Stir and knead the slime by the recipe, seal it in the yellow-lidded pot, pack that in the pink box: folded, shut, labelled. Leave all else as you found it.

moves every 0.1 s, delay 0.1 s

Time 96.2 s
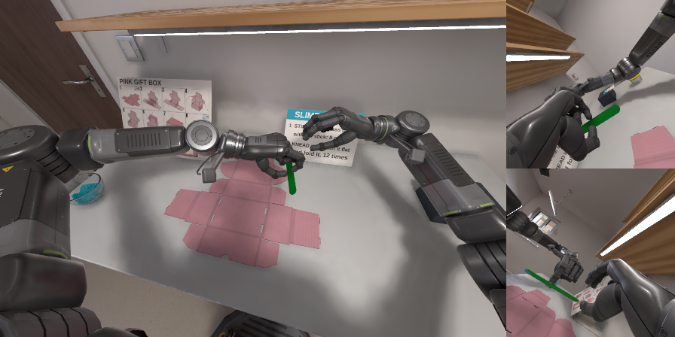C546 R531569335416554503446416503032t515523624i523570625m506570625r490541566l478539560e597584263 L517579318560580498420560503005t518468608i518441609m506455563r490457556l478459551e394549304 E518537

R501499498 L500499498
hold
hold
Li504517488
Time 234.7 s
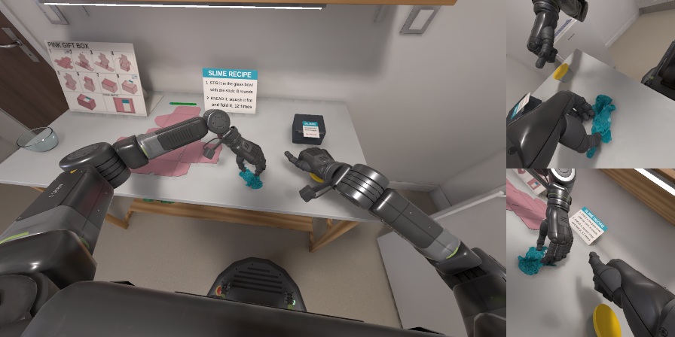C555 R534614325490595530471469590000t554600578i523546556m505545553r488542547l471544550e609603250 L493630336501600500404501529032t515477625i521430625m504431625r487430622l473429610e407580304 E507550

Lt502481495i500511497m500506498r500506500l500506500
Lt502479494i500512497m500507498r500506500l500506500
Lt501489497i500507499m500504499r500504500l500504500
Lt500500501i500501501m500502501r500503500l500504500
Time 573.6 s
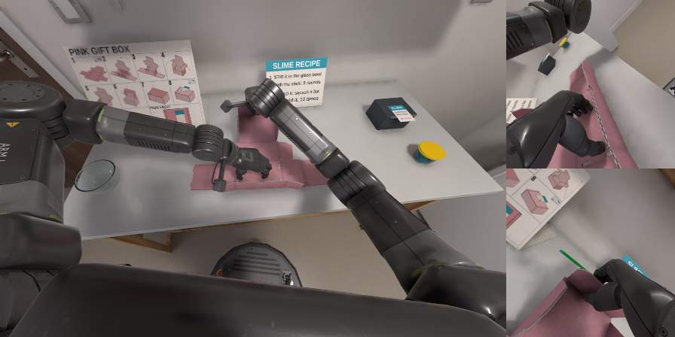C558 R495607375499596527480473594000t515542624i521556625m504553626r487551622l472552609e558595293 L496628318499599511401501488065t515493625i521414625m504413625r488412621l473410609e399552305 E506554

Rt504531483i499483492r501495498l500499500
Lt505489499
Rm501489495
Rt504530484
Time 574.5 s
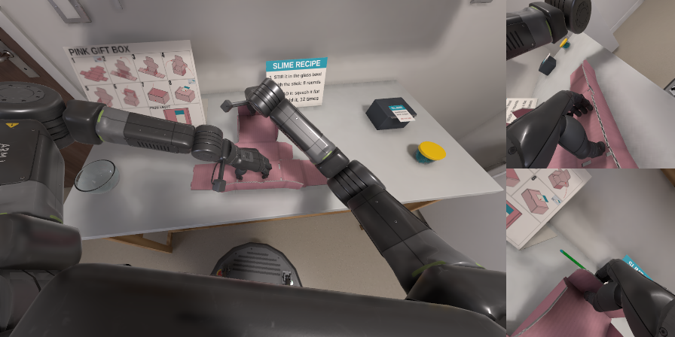C558 R495608376499597524479476595000t515542623i518555624m504553626r488551622l472551609e558594293 L496628318500599511401502488065t515494624i521414625m504413625r488412621l473410609e399552305 E506554

R500515510486501500500e490479512 Li500509501
R500517508488500500500e493480510 Lt504489501
R501518507489500500500e493482508
R501520506490501500500t503530484i502484493m501488493r501495497e492484508 Lt504488501i500508500
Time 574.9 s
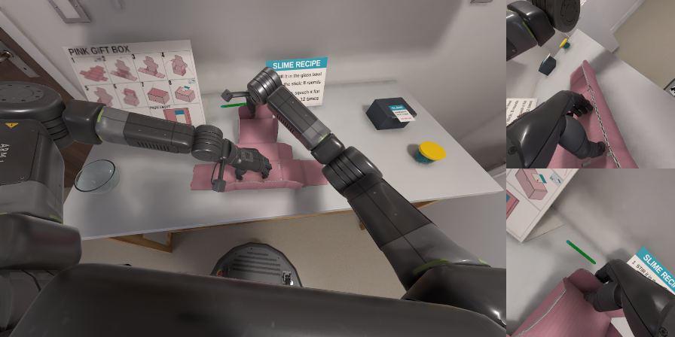C558 R495616380500600503479497598000t515543623i518555624m504553626r488551622l472551609e553584298 L496628318501599511401502488065t515493624i521414626m504413625r488412621l473410609e399552305 E506554

R501521506490501500500e489484507
R500524504489500500500e485483506
R500523503489500500500e482483504
R500515501493501500500
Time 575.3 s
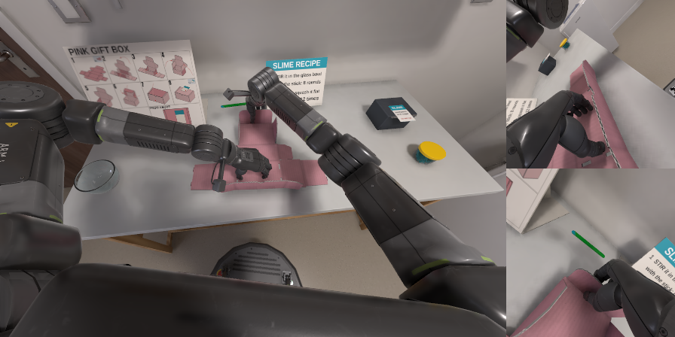C558 R495625381501599488480512597000t516542623i520555625m507553625r488550621l472551609e546577301 L496628317500599511401501488065t515493625i521414626m504413625r488412621l473410609e399552305 E506554

R500505499 Lt504489500i501507500
R500502496t501530484i500485493m498487493r500497498
R500502495e507502500
R501501493500500500500e511502500
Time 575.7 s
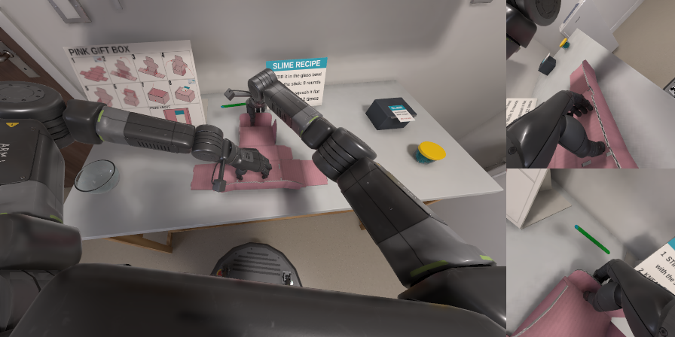C558 R495626381500599485480515597000t516542623i521555625m505553625r488551621l472551609e546576301 L496628317500599511401501488065t515493625i521414626m504413625r488412621l473410609e399552305 E506554

R501500492501500500500i498485494m501488494e514503500 Lt504489500
R501500489502500500500e516504499 Li500507500
R500499486e517504499
R500498482502500501500t501528485i499482492m500485492e519507498
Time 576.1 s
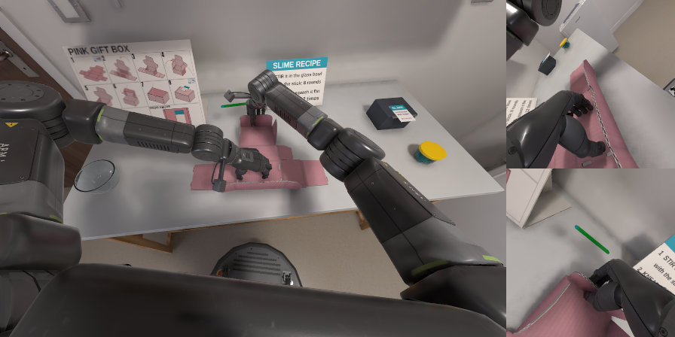C559 R496626379501599488480512597000t516543623i520557625m505555626r487551621l472551609e552577301 L496628317500599510401501488065t516493625i522414625m504413625r488412621l473410609e399552304 E506554

R499498478502500501500e521510496 Lt503489500i499506500
R499496474503500500500t504529484m501487494r501496499
R498496474502500500500 Lt499489500
R497499479 Lt496488500i498503500
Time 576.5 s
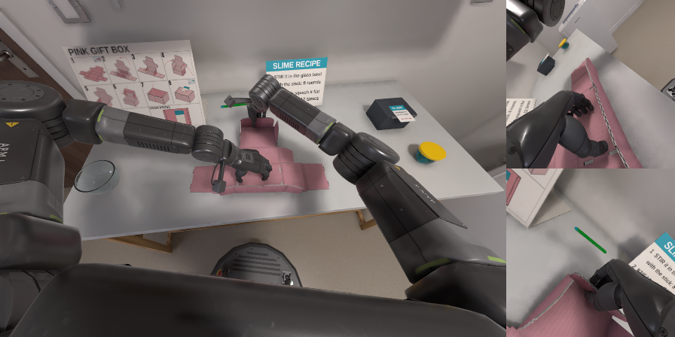C559 R496623374501600496481504598000t515545623i519560626m500558627r487554622l472551609e561580299 L496628316500600509401501488065t523495624i523416625m504413625r488412621l473410609e399551304 E506554

Li497502500
Li497501501
Lt491488500i497500501
R497504491t503524487i501479492m503484493 Lt489488500i497500501
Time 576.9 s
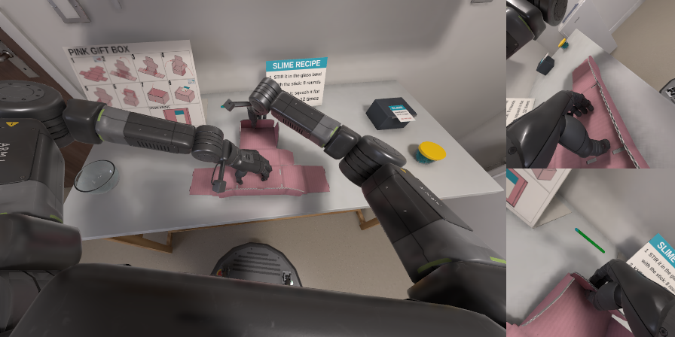C559 R496622372501600497481503598000t516546622i519561626m501559627r487555623l472551609e562580299 L496628316500600509401501488064t525494624i522417625m504413625r488412621l473410609e399551305 E506554

R497504496494500501500t502516492i501483494m503486495r501494498 Lt488488500i497499501
R498504501491501501500t501511495i502486496m503488496r501495498 Lt486488500i497498501
R499503505490501500500t501508496i501488496m502489496 Lt485488500i497497501
R500502507490501500500t500506498i501491498m501491497r501497499 Lt484488499
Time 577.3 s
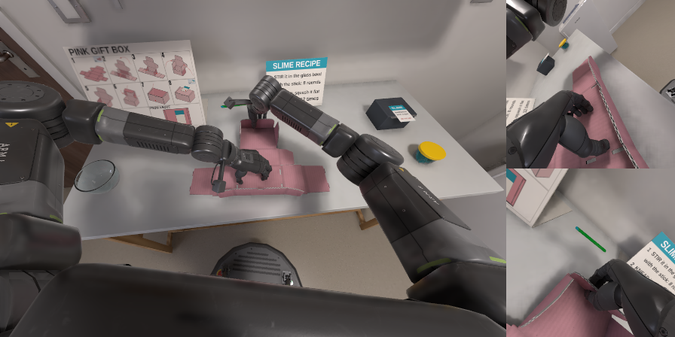C558 R496623374500600492481507598000t516545623i520560626m503558627r487554623l472551609e560579300 L496628316500600509401501488063t524493624i520417625m504413625r488412621l473410609e399552305 E506554

R499505507491501500500t499505498i500493498m501493497 Lt483489499i499496500
R500507506491501501500t499505498i500495498m501495498e484489504 Lt483490499i500496500
R500509505492500501500t500505498e484488504 Lt488493499i500495500
R500508504493500500500i500497499e484488503 Lt490495499i500495500
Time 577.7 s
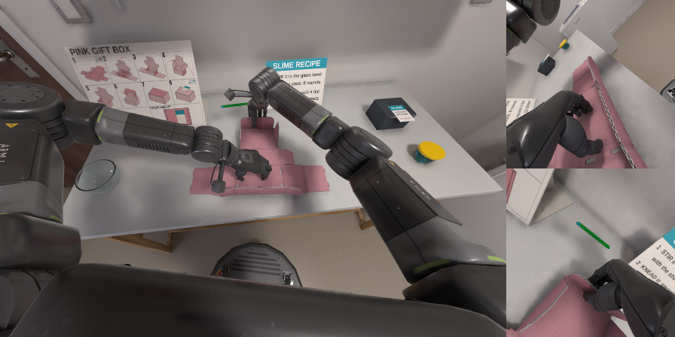C558 R497624376500598479483521596000t516542624i521557625m504555627r488552622l472551609e551573303 L496628316500600510401502488058t513488624i520416626m504413625r488412621l473410609e399552305 E506554

R500507503t500504499e488493502 Lt491496499i500494500
R500506502498500500500e495496501 Lt497500499
R500507501m500497499e499498500 Lt498503500i499492500
R500507501e499499500 Lt500505500
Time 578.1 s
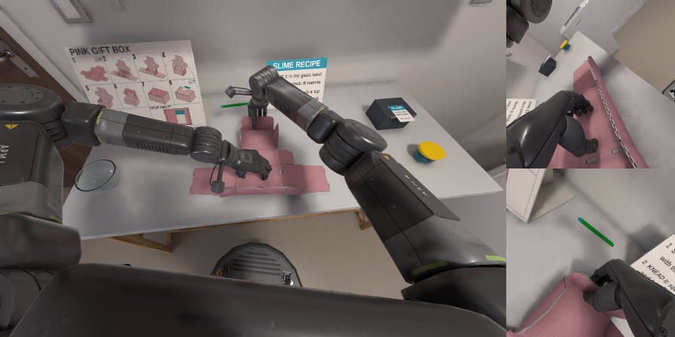C558 R497626377501597474483526595000t516541624i521557625m504554626r488552622l472551609e548571304 L496628317502599510401503488054t505484623i521416625m504413625r488412621l473410609e398553305 E506554

Re500501499 Lt501506501i499491500
R501505500t500504499 Lt503508501
Lt504509501i498490500
R501504500 Lt506511501i498489500
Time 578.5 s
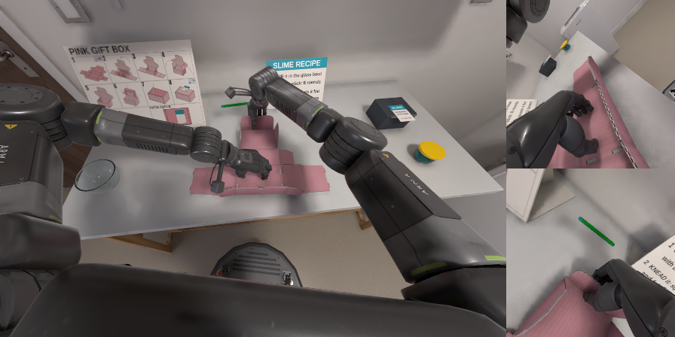C558 R496627377500597474483526595000t516541624i521557625m503554626r488552622l472551609e548571303 L496628317502599511401503489055t506485623i521416625m504413625r488412621l473410609e399552305 E506554

Lt507512501
Lt509513501
Lt510514501i499493499
Lt511514500i500496499
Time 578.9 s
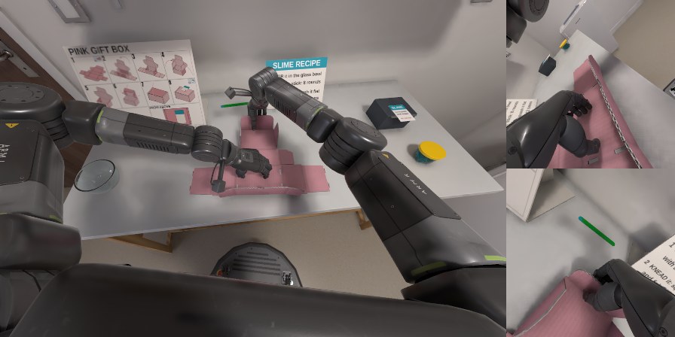C558 R496627377500596474483526595000t516541624i521556625m503554626r488552622l472551609e547571303 L496628317501599511401502488060t509486624i520409626m504413625r488412621l473410609e399552305 E506554

Lt512515500
Lt512515500i501504500
Lt513515501i501505501
Lt513516501i501507501
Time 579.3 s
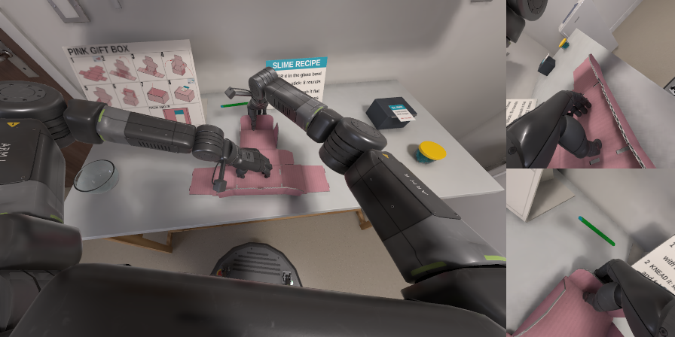C559 R496627377500596474482526595000t516541624i521556625m503554626r488552622l472551609e547571303 L496628318500599512401501489063t511488623i520406625m504413625r488412621l473410609e399552305 E506554

R501502500497500500500t501513495i500495499 Lt514516501i500508501
R501503500493500500500t502525488i499490496m501495498e480488501 Lt514517500i500508501
R501502500492500500500t504534480i499484493m501492496r500498499 Lt514517499i500509500
Rr500497499 Lt515517498
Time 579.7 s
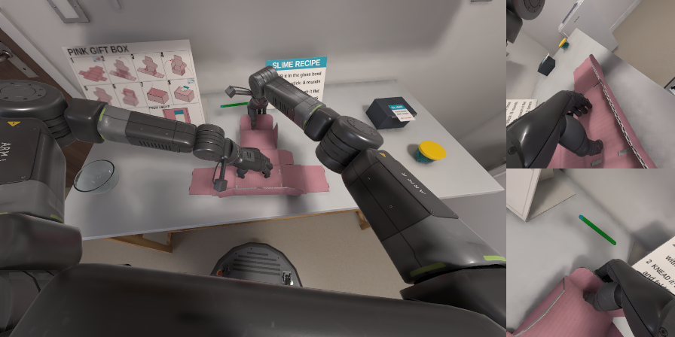C558 R496628377500595468482532593000t517543623i521557625m504554626r488552622l472551609e540567303 L496628318499599512401501489064t513490625i521409625m504413625r488412621l473410609e400551305 E506554

R500501498t503531482l501499500 Li500509500
R500501496l502498499
R501501494 Li499509501
R500501493r501496498e512500502 Lt510507500
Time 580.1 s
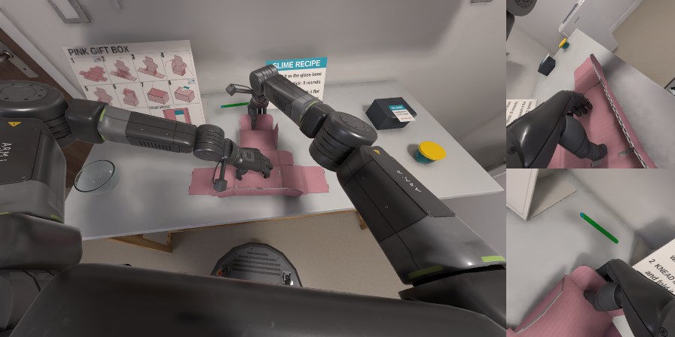C559 R496628376500594466482533593000t517545623i522557625m504555626r487553622l473551609e542567303 L496628318500599511401501489072t517499624i522411625m504413625r488412621l473410609e400552305 E506554

R500501491e511499502 Lt510506500i499510501
R500502490e510502502 Lt508502500
R500502490e510503501 Lt506500500
R499502490i498481492m501490496l501499500 Lt505496500
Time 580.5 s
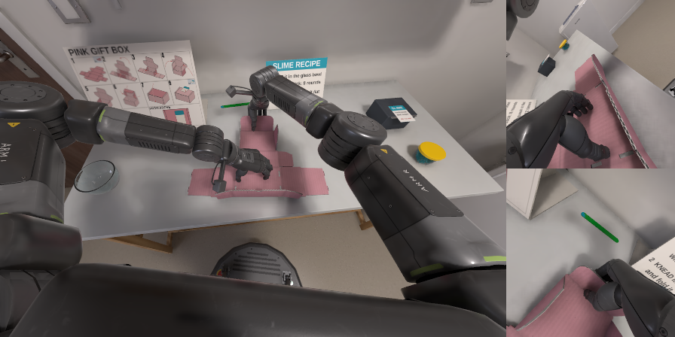C558 R497628374500594467482533593000t517546622i522558626m504556627r487553622l473551609e547567303 L496628317501599510401502489076t520504624i522413625m504413625r488412621l473410609e399552305 E506554

R499502490 Lt504494500i498508500
R499503488m501488495 Lt503492500i497508500
R499503487t503526485i500479491m501485493r501494497l500499500 Lt501490501
R499503487 Lt500489501
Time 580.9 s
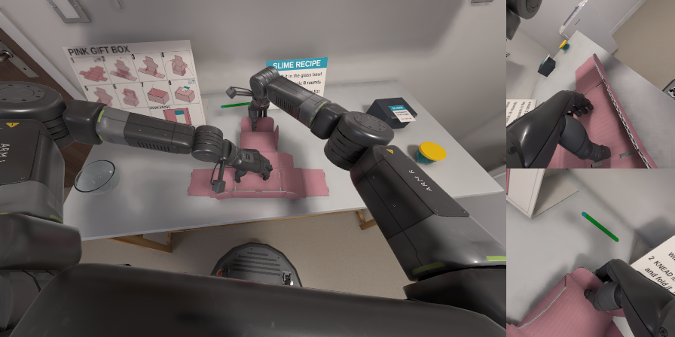C559 R497628373500595468482532593000t517546622i519559626m504557627r487554622l473550609e550568303 L496628316501600510401502489075t522503624i523413625m504413625r488412621l473410609e399552304 E506554

R499503487 Lt498487501
R498503487 Lt497485501i497508501
R499502489e506499501 Lt495483501
R499502491 Lt494482500
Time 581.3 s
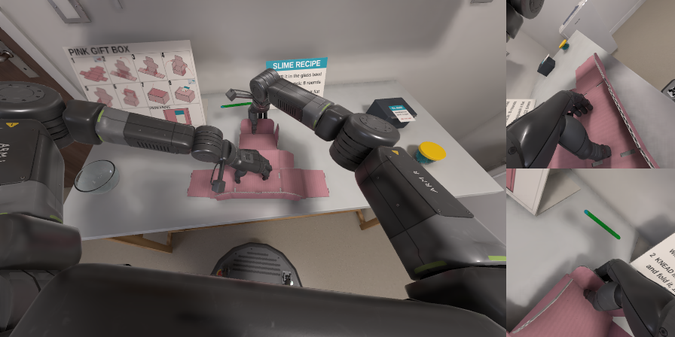C558 R497628370500594467482533593000t518545622i522558625m504555626r488553622l473550609e553568304 L496628316501600510401502489074t522503624i521413625m504413625r488412621l473410609e399552305 E506554

R499502493t502528484i497481492m500488494r501496498 Lt493480500
Lt493479500
Lt493478499
Lt493478499i499509500
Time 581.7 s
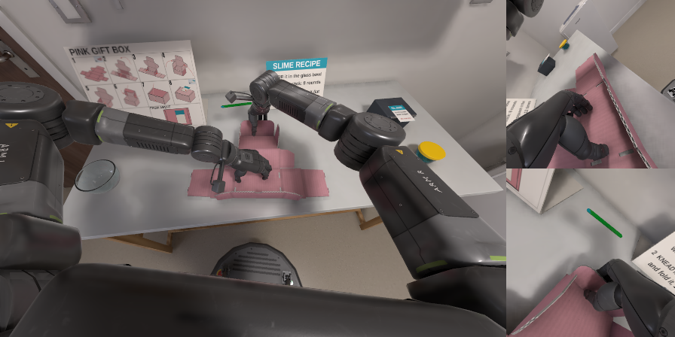C558 R497628368500594466482533593000t516545622i517557625m503555626r488553622l472550609e555568304 L496628316501600510401502488071t519499624i520413626m504413625r488412621l473410609e399552305 E506554

Lt493478499
R500500497499501500500 L497517504504499502500
R499498495500503500500 L497517503509499503500
R499496490501503500500 L496517502514499503500t496483499i499508499
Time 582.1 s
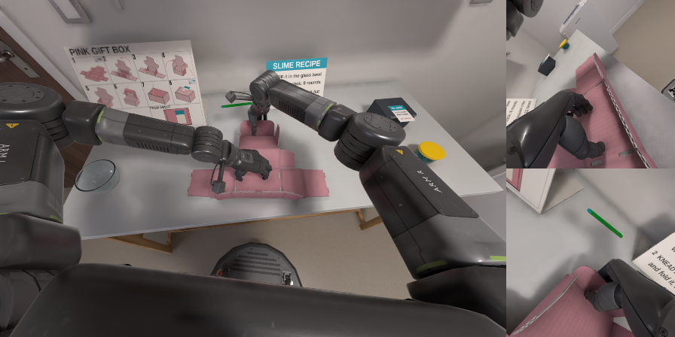C558 R497628368500594466482533593000t516545622i516557625m503555626r488553622l472550610e556568304 L496628316500599513401502488064t514492624i520413626m504413625r488412621l473410609e399554305 E506554

R499495484 L496517502515499503500
R500495480 L495516502512498504500t502495500i500507500
R499496479r500496498 Lt503498501i500507501
R499496481 L495515505502498504500t505501501
